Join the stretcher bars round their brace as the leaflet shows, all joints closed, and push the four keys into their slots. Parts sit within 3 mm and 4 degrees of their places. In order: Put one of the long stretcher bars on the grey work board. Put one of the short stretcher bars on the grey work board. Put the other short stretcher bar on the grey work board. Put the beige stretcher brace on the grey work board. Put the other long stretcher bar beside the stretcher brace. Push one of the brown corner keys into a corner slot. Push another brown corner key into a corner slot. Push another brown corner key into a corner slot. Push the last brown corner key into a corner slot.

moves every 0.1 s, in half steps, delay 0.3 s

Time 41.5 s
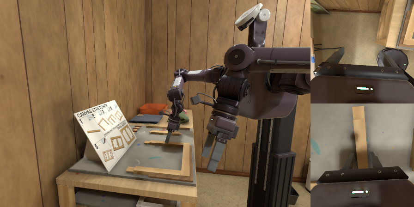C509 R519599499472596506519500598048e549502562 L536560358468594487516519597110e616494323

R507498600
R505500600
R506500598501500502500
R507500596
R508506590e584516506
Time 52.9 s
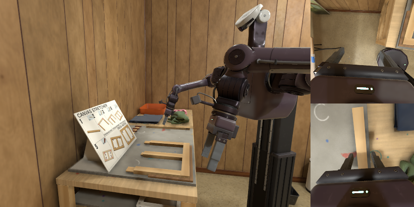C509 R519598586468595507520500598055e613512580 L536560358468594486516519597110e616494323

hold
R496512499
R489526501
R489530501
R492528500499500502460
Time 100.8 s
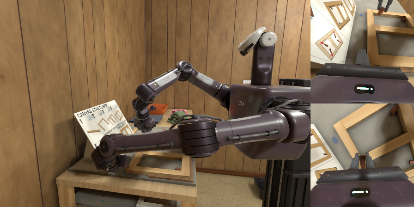C509 R491588470516596521580500440018e542495492 L464602433518553583598500479000e529538351

R512498433500536500500e493508454
R510502432498536499500e494512458
R512510433498536499500e490522466
R511528443499536502500
R509544455499536502500
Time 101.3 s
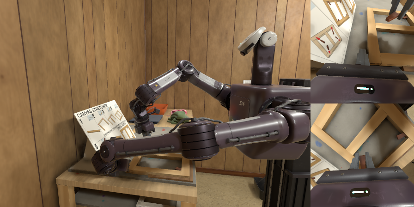C509 R493588450522596515554500416018e540495480 L464604433518552583598500479000e529540352

R507554471500534500500
R504558487500530500500
R504554495498520501500
R504542501498510501500
R504524501
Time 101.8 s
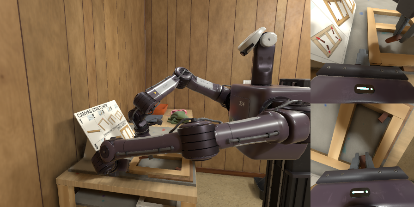C509 R495599437526596507524501403018e536504476 L464604433518552583598500479000e529540352

hold
hold
hold
hold
hold
R503500503
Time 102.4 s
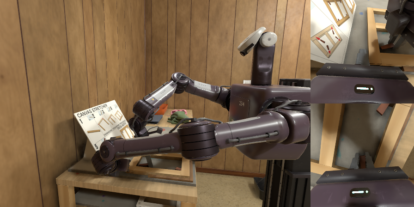C509 R495606437526597504517500401018e533510478 L464604433518552583598500479000e529540352

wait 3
R499498502 L512498502
R494498500 L519500499
R490498499 L520498498
R486498498502500501500 L515498498
R482500497 L509498498
R482500497 L509498498498502499500
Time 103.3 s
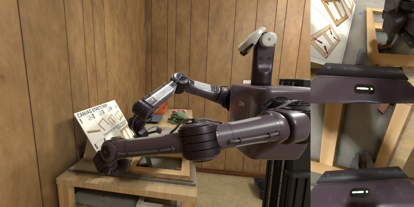C509 R494606437526597504517500401018e533511477 L466604433518552583598500479000e530540349

R482498497
R482498497
R487498496
R490498497499500502500
hold
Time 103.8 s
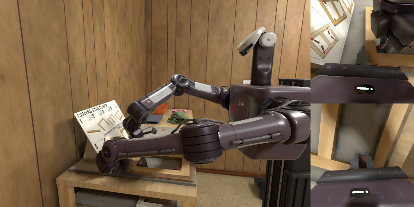C509 R488607436526596505517500401018e533513471 L467604433517553583598500479000e530540348

L509498498
hold
hold
R500498500499500502510
R500498500499500502507
hold
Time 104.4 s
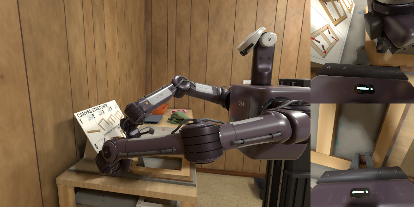C509 R486607436526596504517500401018e533515467 L467604432517553583598501480000e530540347

hold
hold
hold
hold
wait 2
L508500500
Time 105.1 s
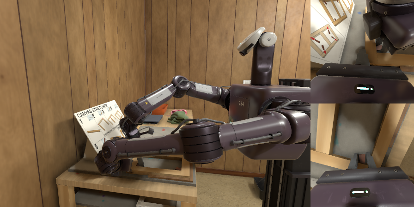C509 R485607435525597504517500401025e533515467 L467604432517553583598500479000e530540347

R507498504
hold
hold
hold
R512470502500502500500 L506484500
R517440507501504504509e511456520 L506466502
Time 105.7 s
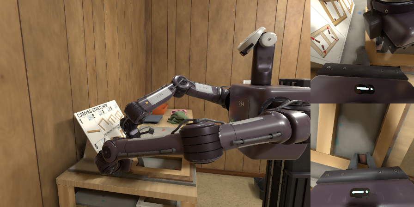C509 R485606436525597504517500401025e533514468 L467604432517553583598500480000e530540347

R519420527498506512500e516438559 L506452502
R517418547497510518500e523440590 L506452500
R505440575496512522500e527456604 L504458501
R494468596496512522500 L506470502
R489488605496514522500 L504486501
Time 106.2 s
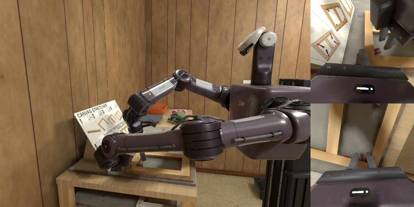C509 R487595438521598504514501401025e535505476 L467598432518553583598500479000e530536346

R489496607496514522500 L502496501
R487498605496512522500e543504592
R487498605494512521500
R487498605494512521500e549530588
R487498607494512521500
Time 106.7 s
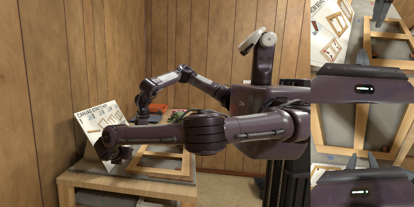C509 R486587463500600498502498400034e545498508 L468592432518553583598500479000e530533345

R487500607494512521500e557542576
R487498605494512521500e557548567
R487498605492514520500e558544557
R487498605492512520500
R485498604491512522500
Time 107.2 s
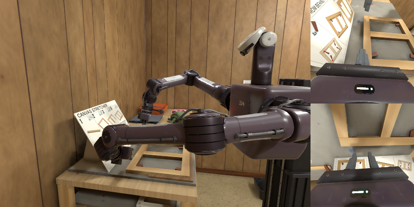C509 R481587493479597493491491401034e562506532 L468592432518553583598500479000e530533345

R483498604490512520500
R478496600493508515500
R467496595497506511500
R443498579
R423502560499502502500
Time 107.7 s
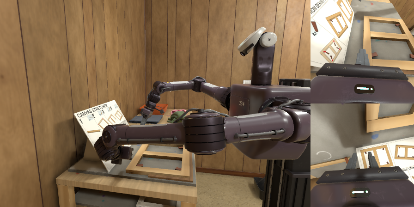C509 R477587523459590487483479404034e579518546 L468592433518553583598500479000e530533345

R421518541
R434538526 L503498497
R461546513
R484542504
R499524498
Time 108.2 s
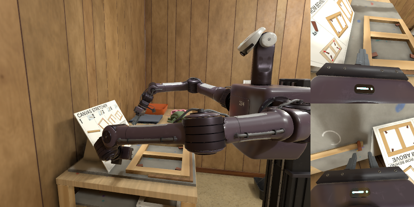C509 R460589544455588487481476405034e567518540 L468592432518553583598500479000e530533345

hold
hold
hold
hold
hold
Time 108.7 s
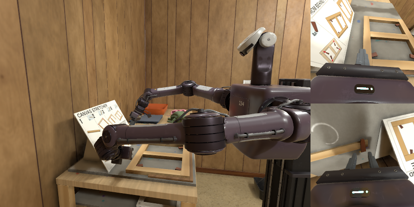C509 R454598546454588487481476405034e560522537 L468591433518553583598500479000e530533344

R503498497
R500498494 L504498495
R500496494
hold
hold
hold
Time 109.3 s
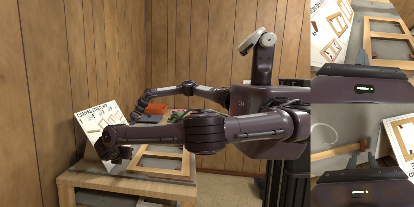C509 R454598546454588487481476405034e560522536 L468592432518553583598500479000e530533344

R495514494
R488528490
R486530490
R488526492
R493516496
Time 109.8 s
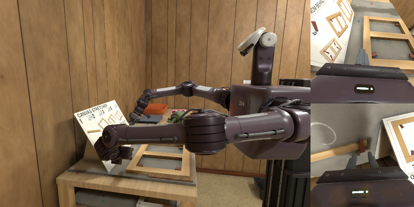C509 R453600545454588487481476405034e559523536 L468591432518553583598500479000e530533344

R499508498
R501502498
R503502497500500500466
hold
hold
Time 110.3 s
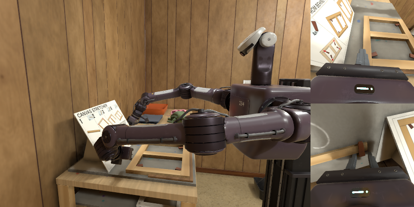C509 R450605544454588487481476405034e555526533 L468592432518553583598500479000e530533344

hold
hold
R501500496
hold
R503498497
hold
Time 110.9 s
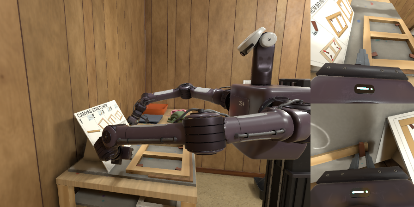C509 R450606544454588487481476405019e554527533 L468592432518553583598500479000e530533344

hold
R507488512500498500500
R510482528500496500500
R510492530499496502500
R510508524502496501500
R507510512
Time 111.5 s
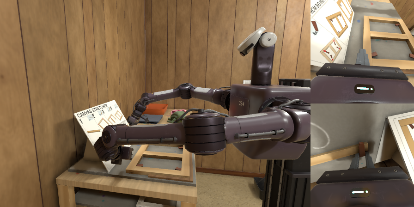C509 R450605545455588487481476405019e554526532 L468592432518553583598500479000e530533344

R502502501500500500500
hold
hold
R505498497500500500510
R505498497500500500506
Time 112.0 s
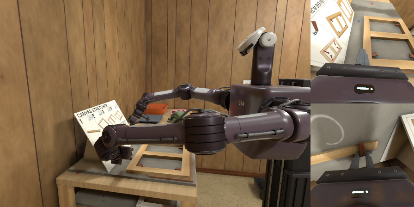C509 R451606551455588486484476404019e553528532 L468592432518553583598500479000e530533344

hold
hold
R504500499
hold
hold
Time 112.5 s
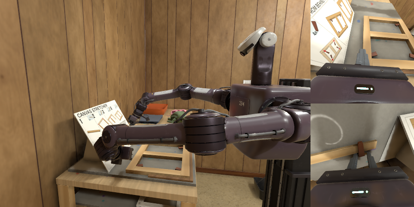C509 R451605551455588486484476404025e553527532 L468592432518553583598500479000e530533344

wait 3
R500478500506502500500
R498460499513502498509
R506458495522502496500
R519470493528504496500
R525484495525504495500
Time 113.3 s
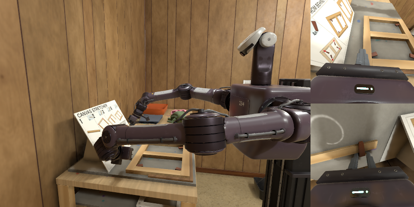C509 R451604551455588487483478404025e554527532 L468592432518553583598500479000e530533344

R524494497518504497500
R516498496511502499500
hold
hold
hold
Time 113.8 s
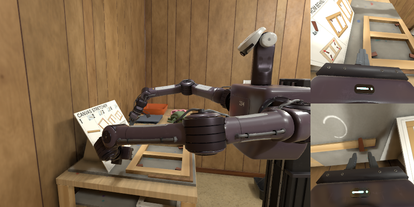C509 R454598550458590507480499402033e557520534 L468591432518553583598500479000e530533344

R496512499500496500500
R491526502500494500500
R489530501500496500500
R488526498
R492516498
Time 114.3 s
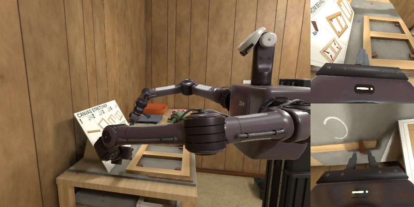C509 R454600551458590508482500402033e557520534 L468592432518553583598500479000e530533344

R499506498
hold
hold
R504498499500500500466
R502498499
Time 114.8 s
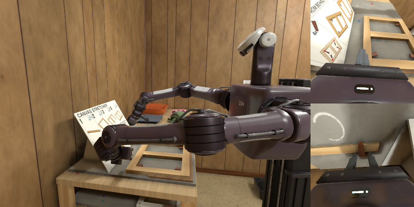C509 R451606551458590507483500402033e553524531 L468592432518553583598500479000e530533344

hold
hold
hold
hold
hold
